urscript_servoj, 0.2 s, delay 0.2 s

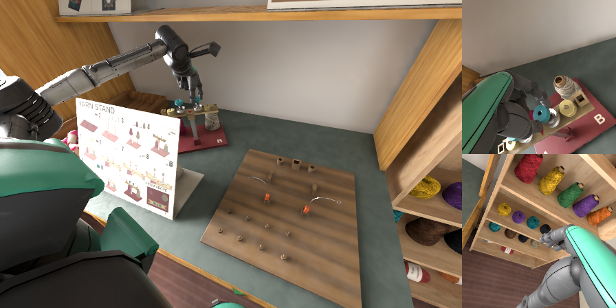R joints 50 92 6 118 98 -101 29, 352 -371 435, 0 1 -100, 100 0 0, 96, tips 15 -12 123, 21 106 124, 4 106 125, -13 107 122, -28 104 102. L joints 97 83 -84 94 61 -74 56, 517 538 220, 2 0 -100, -74 -68 -1, 2, tips 1 -35 124, 29 -60 126, 7 -45 70, -10 -42 61, -22 -41 56. Torso joints 270. Base. Head 37 38. Camera 110 52 510, 56 48 -68, 60 -79 -6
servoj([0.8752, 1.5976, 0.1018, 2.0517, 1.7074, -1.7647, 0.4985]) # right
rq_move(0) # right
set_thumb([0.015, -0.012, 0.123]) # right
set_index([0.021, 0.106, 0.124]) # right
set_middle([0.004, 0.106, 0.125]) # right
set_ring([-0.013, 0.107, 0.122]) # right
set_little([-0.028, 0.104, 0.102]) # right
servoj([1.6843, 1.4571, -1.4675, 1.6351, 1.0585, -1.2846, 0.9700]) # left
rq_move(250) # left
set_thumb([0.001, -0.035, 0.124]) # left
set_index([0.029, -0.060, 0.126]) # left
set_middle([0.007, -0.045, 0.070]) # left
set_ring([-0.010, -0.042, 0.061]) # left
set_little([-0.022, -0.041, 0.056]) # left
set_torso([0.270])
set_base([0.000, 0.000, 0.0000])
set_head([0.6528, 0.6683])

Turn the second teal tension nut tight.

servoj([0.8774, 1.5938, 0.1018, 2.0516, 1.7052, -1.7683, 0.4986]) # right
servoj([1.6839, 1.4579, -1.4678, 1.6359, 1.0583, -1.2834, 0.9701]) # left
rq_move(222) # left
set_thumb([0.003, -0.027, 0.124]) # left
set_index([0.026, -0.068, 0.126]) # left
set_little([-0.021, -0.041, 0.055]) # left
set_base([0.000, 0.000, -0.0005])
